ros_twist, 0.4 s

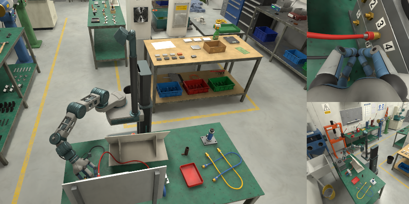R 280 667 65, -56 53 -64, 75 65 -11, 12, tips 0 -16 158, 15 0 157, 0 15 157, -20 0 159. Base. Camera 100 1363 1271, -19 -73 -66, -97 22 4

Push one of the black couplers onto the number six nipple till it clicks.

twist: {linear: {x: 0.001, y: 0.000, z: 0.000}, angular: {x: 0.00, y: 0.00, z: 0.00}}
gripper: {position: 0.008}
thumb: {thumb_x: 0.000, thumb_y: 0.000, thumb_z: 0.000}
index: {index_x: 0.000, index_y: 0.000, index_z: 0.000}
middle: {middle_x: 0.000, middle_y: 0.000, middle_z: 0.000}
ring: {ring_x: 0.000, ring_y: 0.000, ring_z: 0.000}
cmd_vel: {linear: {x: 0.000, y: 0.000}, angular: {z: 0.000}}
